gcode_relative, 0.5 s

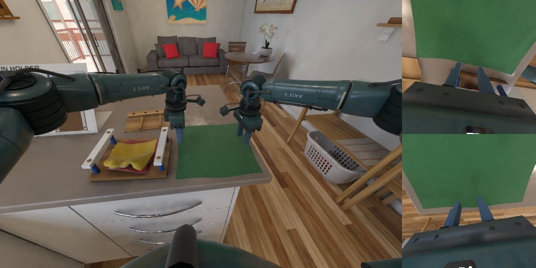R 535 -212 951, 6 -5 -100, 98 21 5, 38. L 551 34 963, 0 0 -100, -100 -1 0, 38. Base. Head -5 40. Camera 114 -8 1329, 77 -7 -64, -9 -100 0

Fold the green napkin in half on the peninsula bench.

T1 G91 G1 X14.9 Y-12.7 Z-0.2 A2.6 B3.3 C-9.1 S37.5
T2 G91 G1 X-0.5 Y-0.5 Z-11.0
